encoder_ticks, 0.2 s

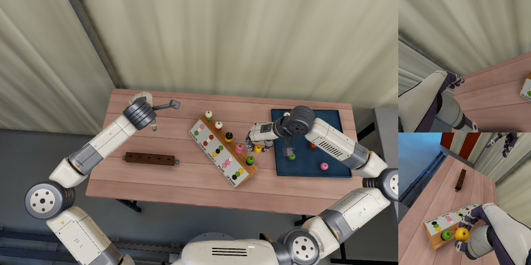R joints 89 77 -73 120 111 -74 -13, 416 -256 225, -15 -2 -99, 51 85 -9, 24, tips 15 25 124, 24 64 125, 6 63 125, -10 42 56, -22 42 51. L joints 110 31 -90 93 -105 82 -116, 615 91 306, 0 0 -100, -100 0 0, 96, tips 15 12 123, 21 -106 124, 4 -106 125, -13 -107 122, -28 -104 102. Torso joints 643. Base. Camera 128 25 1151, 40 -9 -91, -25 -97 -2
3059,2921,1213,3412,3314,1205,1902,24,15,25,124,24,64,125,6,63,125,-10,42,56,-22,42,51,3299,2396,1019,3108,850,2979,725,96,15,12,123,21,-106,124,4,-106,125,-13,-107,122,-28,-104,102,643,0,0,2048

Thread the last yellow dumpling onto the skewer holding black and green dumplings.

3081,2900,1202,3420,3325,1203,1908,9,16,35,122,23,58,124,7,58,124,-10,42,56,-22,42,51,3298,2396,1019,3109,849,2979,726,96,15,12,123,21,-106,124,4,-106,125,-13,-107,122,-28,-104,102,644,0,0,2048
